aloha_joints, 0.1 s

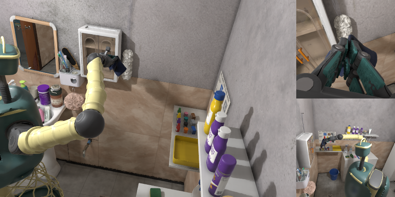R joints 147 47 70 119 81 39 85, 681 -29 1465, 78 53 -33, 37 -82 -44, 5. Torso joints 630. Base. Camera 14 -1268 2110, 52 65 -55, 82 -57 11
[2.560, 0.823, 1.225, 2.083, 1.408, 0.683, 1.489, 0.05, 0.630, 0.000, 0.000, 0.000]

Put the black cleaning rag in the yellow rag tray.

[2.570, 0.854, 1.189, 2.091, 1.351, 0.760, 1.644, 0.04, 0.630, 0.000, 0.000, 0.000]
